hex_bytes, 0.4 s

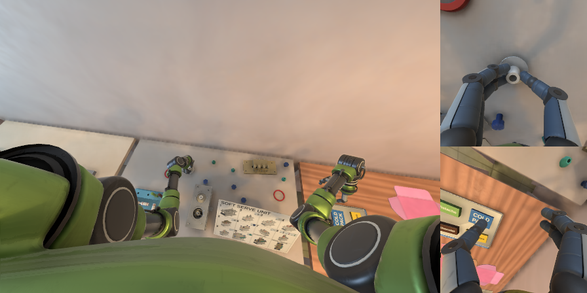R 603 825 199, 0 100 0, -35 0 94, 90, tips 0 -55 146, 12 53 147, -12 53 147. L -221 999 402, 0 100 1, 48 -1 88, 16, tips 0 18 145, 12 -14 147, -12 -16 147. Base. Camera 1021, 0 86 51, 100 0 0

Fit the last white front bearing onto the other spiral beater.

80080580180080080048580080080080080080080080080069E63E50A8CF89589DFEC800800800800800800800800800800800800
